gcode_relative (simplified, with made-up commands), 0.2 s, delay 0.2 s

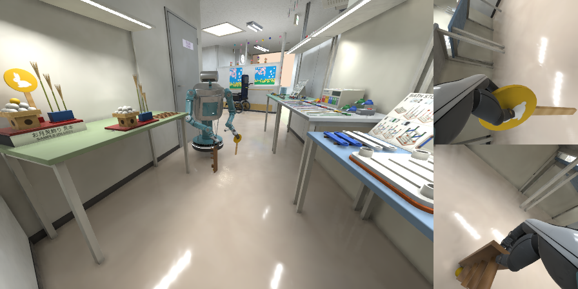R 539 -44 334, -5 -8 -100, 76 64 -9, 6, tips 14 32 124, 22 53 125, 4 55 125. L 372 312 347, -9 46 -88, -99 -16 2, 3, tips 14 -35 124, 19 -53 126, 3 -54 125. Base. Camera 2159 -564 1036, -88 29 -37, 32 95 -1

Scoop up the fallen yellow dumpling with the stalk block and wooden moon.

T1 G91 G1 X0.0 Y0.0 Z0.0 A0.0 B0.0 C0.0 S0.0
T2 G91 G1 X0.0 Y0.0 Z0.0 A0.0 B0.0 C0.0 S0.0
M100 (base) -9.7 -8.7 0.0
